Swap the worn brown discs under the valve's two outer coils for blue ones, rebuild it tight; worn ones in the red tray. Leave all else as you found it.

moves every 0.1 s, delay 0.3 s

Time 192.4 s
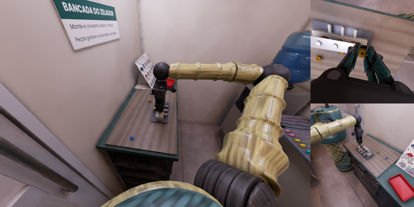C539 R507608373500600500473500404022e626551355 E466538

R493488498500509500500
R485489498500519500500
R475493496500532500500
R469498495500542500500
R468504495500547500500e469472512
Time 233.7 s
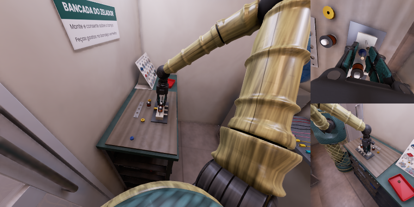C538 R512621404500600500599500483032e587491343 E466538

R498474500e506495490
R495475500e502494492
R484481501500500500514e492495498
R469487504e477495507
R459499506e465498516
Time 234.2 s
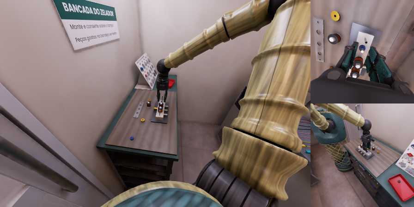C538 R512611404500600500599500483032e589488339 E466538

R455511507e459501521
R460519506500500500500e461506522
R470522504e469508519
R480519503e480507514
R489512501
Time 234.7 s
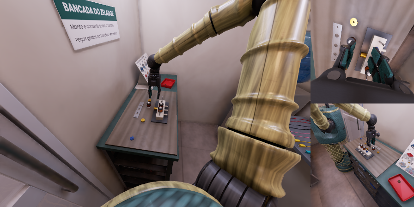C538 R496607407500600500599500483046e576486343 E466538

R494505500
hold
hold
hold
R501500500
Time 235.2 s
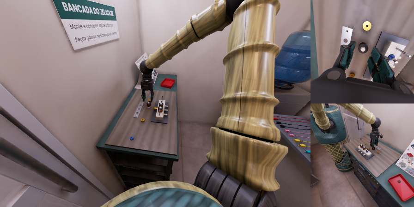C539 R486615408501600500599499483046e566489350 E466538

hold
R501500499
R501500499
hold
hold
hold
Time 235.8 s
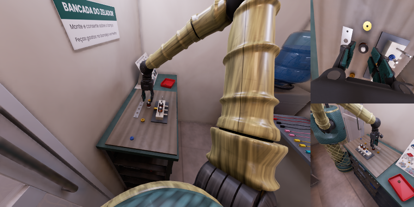C539 R486615408500600500599500483046e566489350 E466538

R501507500500500500480
R502513500
R502515500
R500513500
R500509499
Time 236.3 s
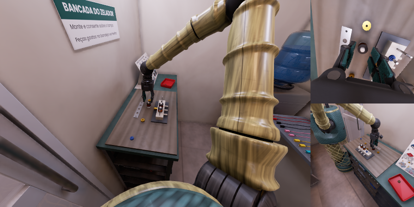C538 R487617409500600500599500483038e566489350 E466538

R500505499
hold
R500501500
R499501500500500500474
hold
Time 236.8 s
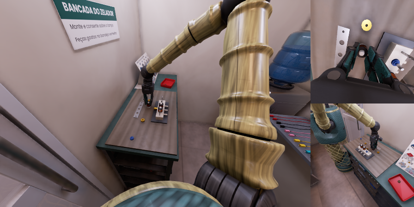C538 R487623408500600500599500483026e564491352 E466538

hold
hold
hold
hold
R500497500e504501500
R501493500
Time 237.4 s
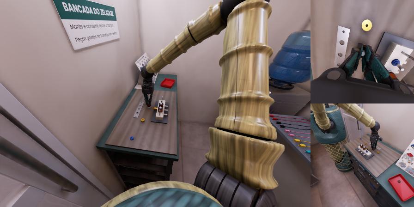C538 R487623409500600500599500484009e564491352 E466538

R501487500
R502481500
R506475501
R511471502e518494488
R517465503e524494485
R522462505e527493483
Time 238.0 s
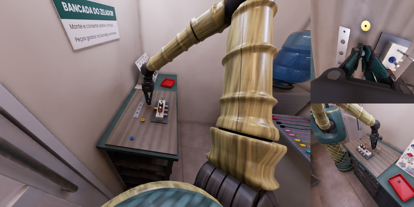C539 R488618409500600500599500483009e566490350 E466538

R529467506e530496484
R535478508e530501486
R534491508e526504490
R528498507e520504494
R517501504e511502497
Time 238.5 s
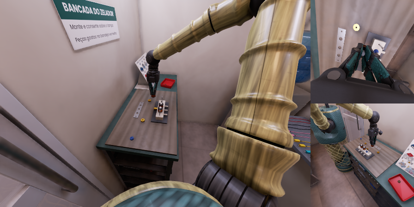C538 R498600411500600500599500483009e580487342 E466538

R508500501e505501499
hold
hold
R500500500
hold
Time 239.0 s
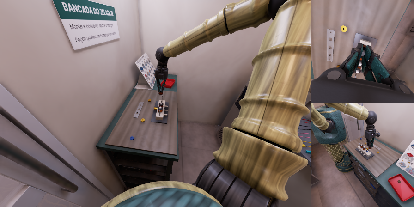C539 R511598414500600500599500483009e589488339 E466538

hold
hold
R499499499
R498499499
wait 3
R501500489
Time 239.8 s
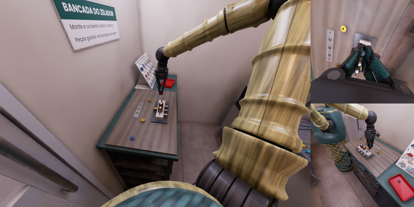C539 R511598414500600500599500483009e589488339 E466538

R503500480
R503499479
R502500482e507498492
R501503489
R501505494
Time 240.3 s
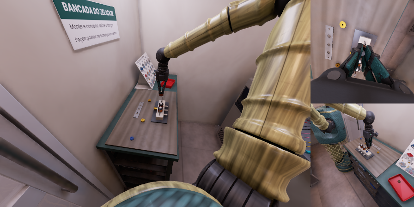C539 R511598408500600500599500483009e590487336 E466538

R501510497
R500515498
R499517499
R499515500e498505507
R500510500
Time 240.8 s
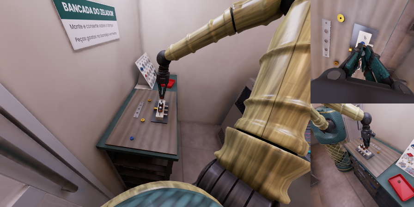C538 R512602404500600500599500483009e592486334 E466538

R500507500
hold
R499501499
hold
hold
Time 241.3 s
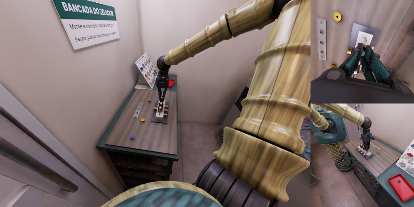C538 R512608404500600500599500483009e591488337 E466538

R500504499
R499509499
R499510500
R499508500
R500504499
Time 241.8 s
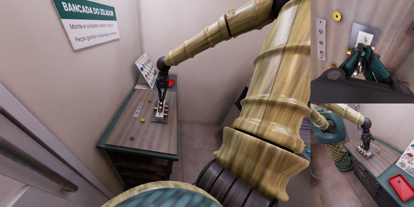C538 R512610404500600500599500483009e590488338 E466538

hold
hold
hold
R500497499
R499494499e503500499
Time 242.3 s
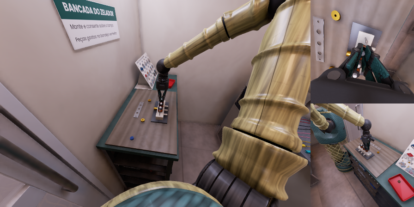C538 R512612404500600500599500483009e589488339 E466538

R499495499
R500500499
R500504500
R499504500
hold
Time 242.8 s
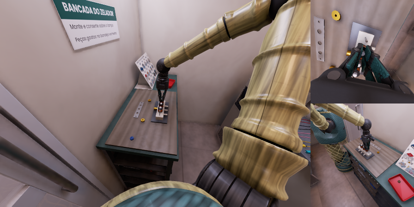C538 R512611404500600500599500483009e590489339 E466538

hold
R500500499500500500510
R500499499500500500519
hold
R500498500
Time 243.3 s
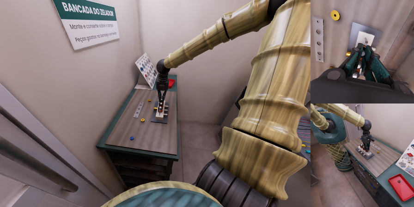C538 R512612404500600500599500483010e589489339 E466538

R499490499
R499483497
R498482489
R496487479500500500514e505492487
R494493468e504491484
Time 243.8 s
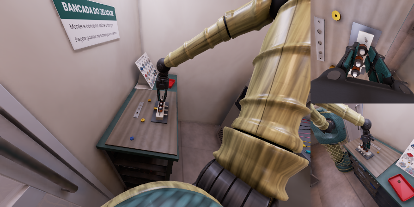C539 R512610404500600500599500483028e590488338 E466538

R493498460e502489483
R494499464e502491486
R495500472499500500500e519510500
R497500481e535529512
R499501489e533531514
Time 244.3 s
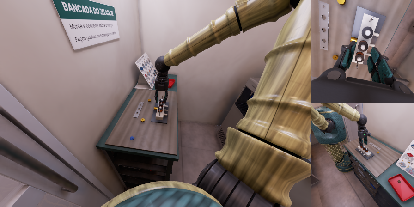C538 R509605389500600500599500483042e592483330 E466538

R500500494e520520510
Re508509505
hold
hold
R500500500
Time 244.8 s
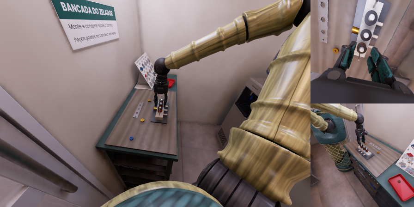C539 R508605381500600500599500483042e603493332 E466538

hold
hold
Re509512506
Re518525512
Re521531515
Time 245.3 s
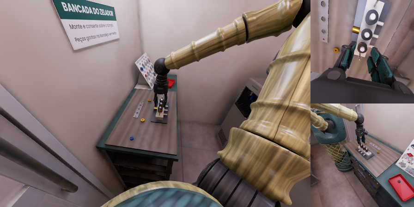C539 R508605381500600500599500483042e604493333 E466538

Re521533515
Re519533515
Re517533515
Re515533514
Re514533513
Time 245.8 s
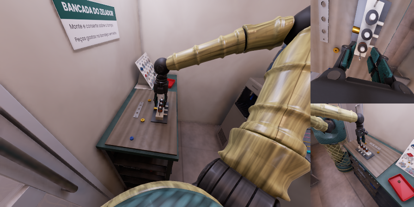C539 R508605381500600500599500483042e612505339 E466538

Re512533513
Re510531512
Re509530511
Re507528510
Re506528510
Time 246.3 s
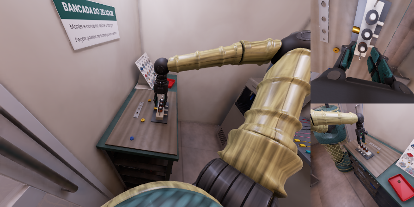C538 R508605382500600500599500483042e620522346 E466538

R500500499e505526509
Re504525508
Re503523507
Re502522507
Re501518506
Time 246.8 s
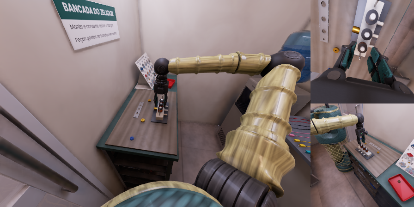C539 R508605381500600500599500483042e624538351 E466538

hold
hold
hold
R500507500500500500484
R500514501
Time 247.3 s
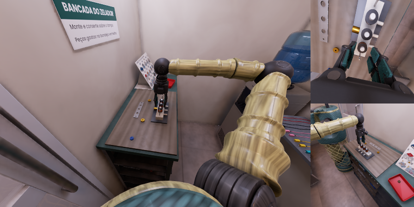C539 R508605381500600500599500483042e625547354 E466538

R500516501
R500513500
R500509499
R500505499
R499503500
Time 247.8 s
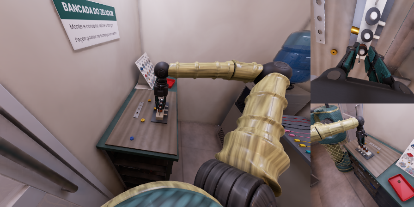C539 R508611382500600500599500483026e626548355 E466538

R499501500
R500501500500500500490
R500501500500500500490
R500501500500500500490
R499501500500500500484
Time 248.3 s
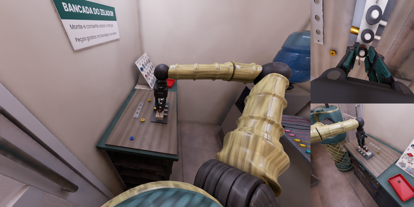C538 R508613382500600500599500483026e626549355 E466538

hold
hold
hold
hold
R500497499
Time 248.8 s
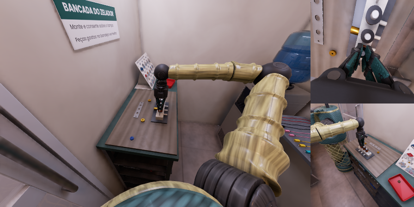C538 R508613382500600500599500483010e626549355 E466538

R500492499
R499485499
R499480500e499496499
R499477500e499496499
R499477499e499494499
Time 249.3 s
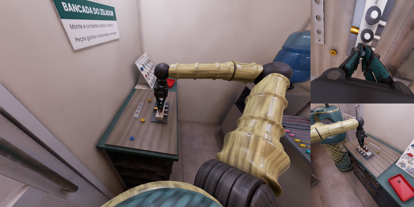C539 R508611382500600500599500483009e626549354 E466538

R496478500
R490481501
R477486503
R464494505
R458509506e461475518
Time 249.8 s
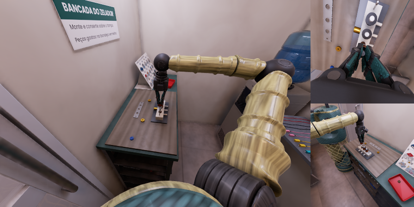C538 R507599382500600500599500483009e625546354 E466538

R459524506501500500500e461484520
R468537505e467494518
R476542504e474501516
R484538502e484505512
R489530501e489505509
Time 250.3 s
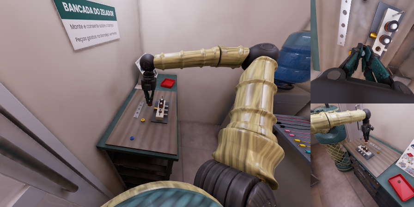C538 R489603385501600500599499484009e608533362 E466538

R495522500e494506506
R499516499
R500510499
R501506499
hold
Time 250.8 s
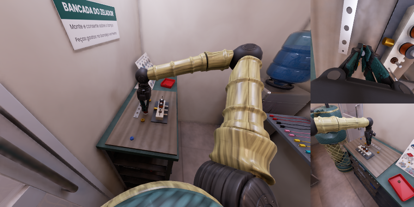C539 R482620386500600500599500484009e598534368 E466538

R500501500
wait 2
R500500500500500500510
R500499500500500500519
hold
R499499499
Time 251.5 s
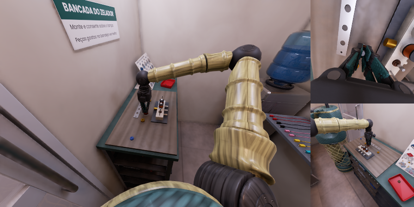C538 R482623386500600500599500484009e598535369 E466538

hold
hold
hold
R500498500
R500491500500499500500
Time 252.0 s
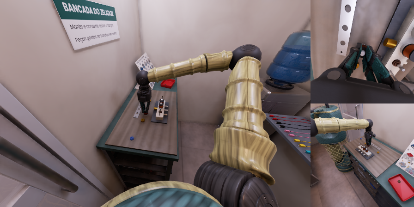C539 R482623386500600500599500484024e598535369 E466538

R501483499500497500500
R504478498500489500500
R508477498500478500500e513503494
R514477497500466500500e518509493
R518479497500457500500e521511492
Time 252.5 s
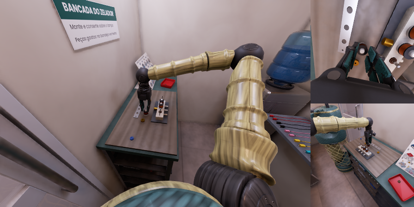C539 R483618386500600500599500487029e599534368 E466538

R520482497501452500500e522514492
R521486496501451499500e523515492
R524492496500451499500e523517491
R525496496500452499500e523520491
R523499496500458500500
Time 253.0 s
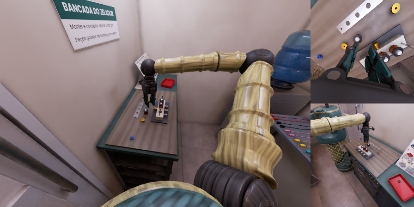C538 R491607385500600501583500556029e609538364 E466538

R518501496500465500500
R512501497500478499500
R507500498500490499500
hold
hold
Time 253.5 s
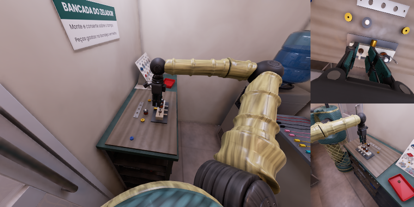C539 R502605383499600500525500597029e621548359 E466538

R499500500500500500500
hold
R500500500500500500492
R500506499
R499513499
R499519499
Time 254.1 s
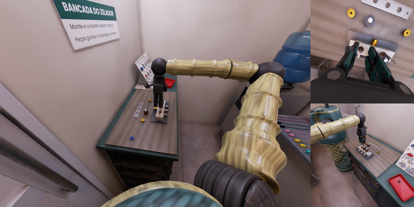C539 R504605382500600500516500599029e623550358 E466538

R499521500
R500518500
R499511499
R499507499
R500505499
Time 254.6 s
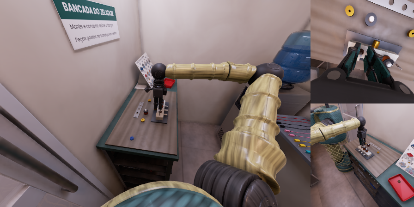C539 R504613382500600500516500599021e622551358 E466538

hold
hold
R499499500500500500487
hold
hold
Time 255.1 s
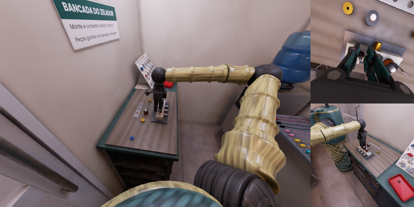C539 R504617382500600500516500599021e623552359 E466538

hold
hold
R500500499500500500497
hold
hold
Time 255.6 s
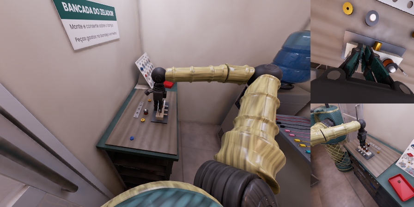C539 R504617382500600500516500599008e622552359 E466538

R499500500
R499499500
R500496500
R500491499
R500485499
R500480499e500498499
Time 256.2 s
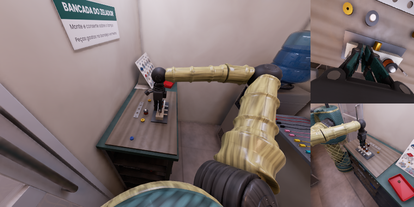C539 R504617382500600500516500599008e622552359 E466538

R499478499
R498478499
R494480495
R488483488
R478490478
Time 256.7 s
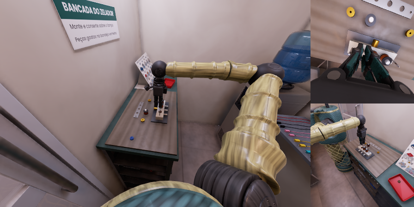C539 R504608382500600500516500599008e623551358 E466538

R469496469e475478511
R463501464e468476514
R462507462e464475514
R463513463500500500500e461477514
R464518464e458480515
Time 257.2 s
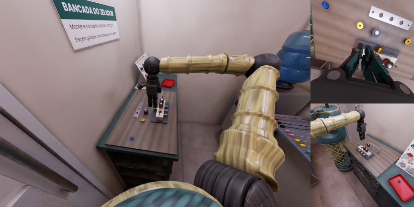C539 R496602374500600500516500599008e615542361 E466538

R464521464e455482515
R465521465e453483514
R465521465e450485513
R466520465e449488512
R470519469
